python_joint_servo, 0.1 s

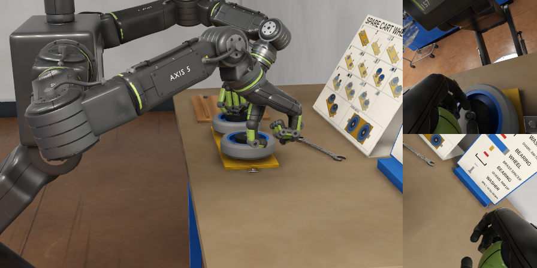R joints 84 87 -67 117 88 -70 16, 425 -364 119, -1 0 -100, 96 27 -1, 13, tips 18 27 107, 17 67 107, 7 43 74, -10 40 66, -22 39 59. L joints 103 27 -108 81 139 -89 -105, 425 100 46, 0 1 -100, 88 47 0, 8, tips 18 -30 106, 18 -63 108, 6 -44 67, -10 -42 58, -22 -41 52. Torso joints 331. Base. Camera 200 -1458 508, 8 95 -31, 100 -9 -2
right.servo_j([1.474, 1.514, -1.170, 2.044, 1.533, -1.224, 0.281])
right.gripper.move(0.013)
right.move_thumb(0.018, 0.027, 0.107)
right.move_index(0.017, 0.067, 0.107)
right.move_middle(0.007, 0.043, 0.074)
right.move_ring(-0.010, 0.040, 0.066)
right.move_little(-0.022, 0.039, 0.059)
left.servo_j([1.795, 0.474, -1.890, 1.412, 2.432, -1.551, -1.830])
left.gripper.move(0.008)
left.move_thumb(0.018, -0.030, 0.106)
left.move_index(0.018, -0.063, 0.108)
left.move_middle(0.006, -0.044, 0.067)
left.move_ring(-0.010, -0.042, 0.058)
left.move_little(-0.022, -0.041, 0.052)
torso.move(0.331)
base.move(0.000, 0.000, 0.000)

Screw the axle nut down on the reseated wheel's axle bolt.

right.servo_j([1.470, 1.516, -1.173, 2.045, 1.531, -1.218, 0.280])
right.gripper.move(0.014)
right.move_thumb(0.017, 0.027, 0.106)
right.move_little(-0.021, 0.039, 0.060)
left.servo_j([1.827, 0.625, -1.917, 1.576, 2.435, -1.248, -1.462])
left.move_thumb(0.018, -0.031, 0.106)
left.move_index(0.018, -0.064, 0.108)
left.move_middle(0.006, -0.044, 0.073)
left.move_ring(-0.010, -0.039, 0.062)
left.move_little(-0.021, -0.039, 0.056)
torso.move(0.333)
